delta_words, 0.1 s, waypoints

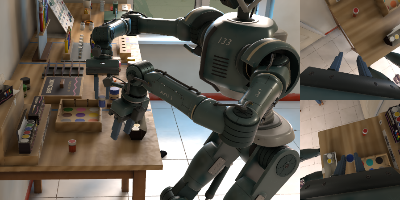R -137 636 1486, 3 86 -50, -100 0 -7, 25. L -59 640 1233, -24 95 20, 65 1 76, 43. Base. Camera 780, 2 40 92, 100 -4 0

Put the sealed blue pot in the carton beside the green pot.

R right 51 down 2 near 41 ccw 13 close 3 L right 2 near 5 tipaway 0 B500500500
